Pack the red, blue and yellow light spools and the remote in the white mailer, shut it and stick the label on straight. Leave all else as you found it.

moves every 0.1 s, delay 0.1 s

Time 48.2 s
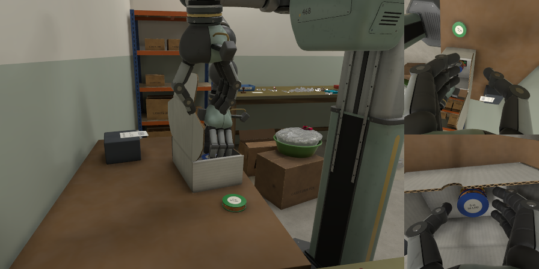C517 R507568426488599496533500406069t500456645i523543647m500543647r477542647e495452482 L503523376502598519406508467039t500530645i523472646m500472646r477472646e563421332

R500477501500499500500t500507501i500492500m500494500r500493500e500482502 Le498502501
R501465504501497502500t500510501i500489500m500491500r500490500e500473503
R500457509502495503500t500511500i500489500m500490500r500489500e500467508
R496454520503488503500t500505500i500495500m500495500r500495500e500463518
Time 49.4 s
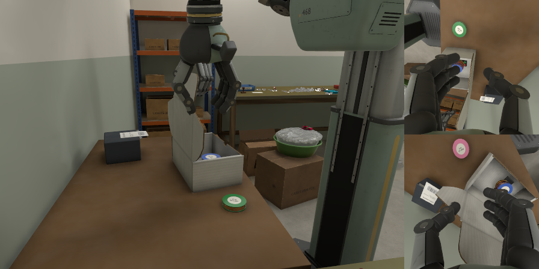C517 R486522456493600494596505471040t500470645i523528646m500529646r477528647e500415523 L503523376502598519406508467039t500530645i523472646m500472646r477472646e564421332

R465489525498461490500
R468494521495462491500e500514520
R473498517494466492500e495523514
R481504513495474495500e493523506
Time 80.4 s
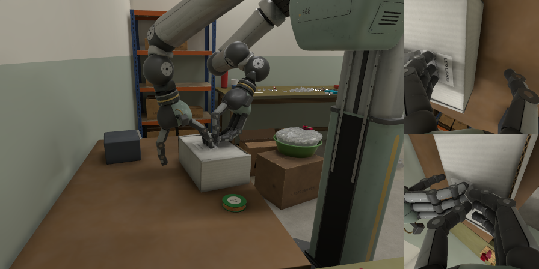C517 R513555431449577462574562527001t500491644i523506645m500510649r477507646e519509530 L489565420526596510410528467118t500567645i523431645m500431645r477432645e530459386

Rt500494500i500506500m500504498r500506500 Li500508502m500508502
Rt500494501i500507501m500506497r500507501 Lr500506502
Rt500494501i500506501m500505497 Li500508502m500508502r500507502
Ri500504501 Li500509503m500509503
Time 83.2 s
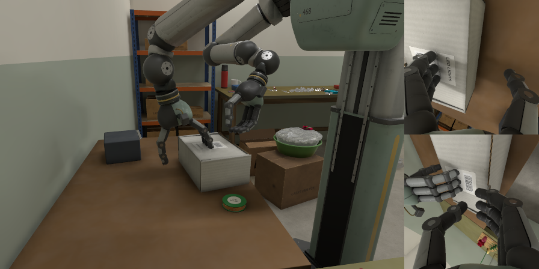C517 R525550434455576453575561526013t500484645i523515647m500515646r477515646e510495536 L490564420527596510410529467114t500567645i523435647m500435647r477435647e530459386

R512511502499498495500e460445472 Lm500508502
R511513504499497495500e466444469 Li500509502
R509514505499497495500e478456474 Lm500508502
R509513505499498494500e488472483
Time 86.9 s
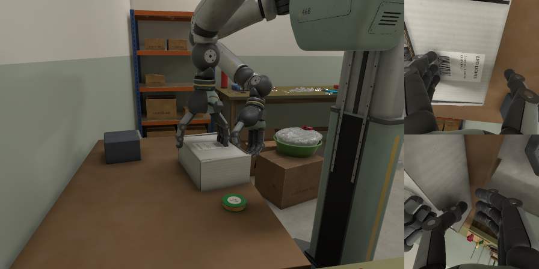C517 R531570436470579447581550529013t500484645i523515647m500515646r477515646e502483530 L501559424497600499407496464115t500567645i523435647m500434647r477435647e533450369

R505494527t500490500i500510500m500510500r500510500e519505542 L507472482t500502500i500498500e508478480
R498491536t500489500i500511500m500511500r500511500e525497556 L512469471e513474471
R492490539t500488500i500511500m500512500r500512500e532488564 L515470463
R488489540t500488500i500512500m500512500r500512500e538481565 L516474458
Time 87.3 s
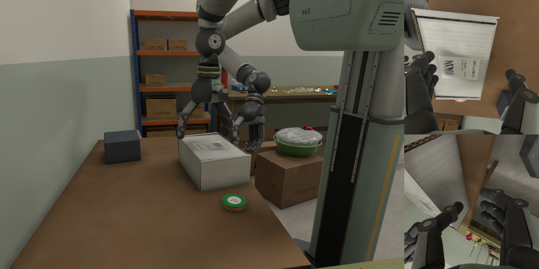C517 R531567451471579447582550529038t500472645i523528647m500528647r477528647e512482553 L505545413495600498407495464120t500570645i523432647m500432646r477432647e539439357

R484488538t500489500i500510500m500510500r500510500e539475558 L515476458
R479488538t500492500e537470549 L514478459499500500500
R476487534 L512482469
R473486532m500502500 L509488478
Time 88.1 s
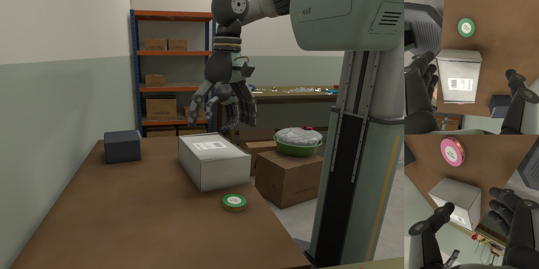C517 R512556478471579446582550529059t500461645i523537647m500538646r477537646e539459583 L512535394495600498407495464120t500570645i523432647m500432646r477432647e551431340

R493496506
hold
hold
hold
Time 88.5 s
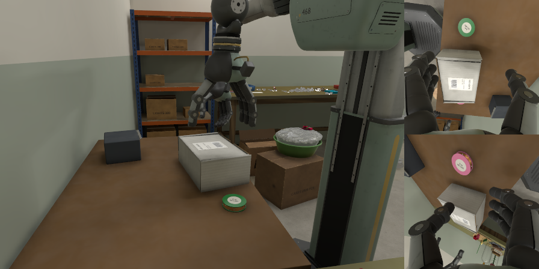C517 R509555481471579446582550529059t500461645i523537647m500538646r477537646e540458584 L512535394495600498407495464120t500570645i523432647m500432646r477432647e551431340

hold
hold
R502499499
hold
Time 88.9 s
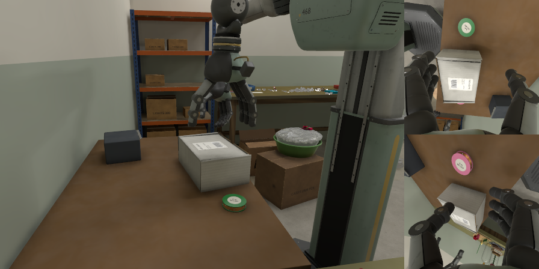C517 R509555481471579446582550529059t500461645i523537647m500538646r477537646e540458584 L512535394495600498407495464120t500570645i523432647m500432646r477432647e551431340

hold
hold
hold
hold
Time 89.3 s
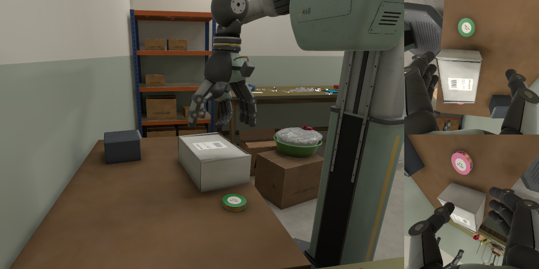C517 R509555480471579446582550529059t500461645i523537647m500538646r477537646e540458584 L512535394495600498407495464120t500570645i523432647m500432646r477432647e551431340

done
